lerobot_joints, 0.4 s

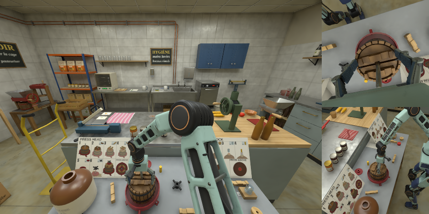R joints -9 39 29 105 -26 44 -127, 439 254 166, -1 0 -100, 0 100 0, 125. Torso joints 403. Base. Camera 13 135 817, 93 0 -37, 0 -100 0
{"j1.pos": -9.0, "j2.pos": 38.6, "j3.pos": 29.5, "j4.pos": 105.3, "j5.pos": -26.2, "j6.pos": 43.7, "j7.pos": -127.3, "grip.pos": 91, "t1.pos": 403.0, "forward.pos": 0.0, "left.pos": 0.0, "turn_left.pos": 0.0}

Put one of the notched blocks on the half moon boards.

{"j1.pos": -14.1, "j2.pos": 37.6, "j3.pos": 29.5, "j4.pos": 100.0, "j5.pos": -22.8, "j6.pos": 48.8, "j7.pos": -118.2, "grip.pos": 95, "t1.pos": 403.0, "forward.pos": 0.0, "left.pos": 0.0, "turn_left.pos": 0.0}
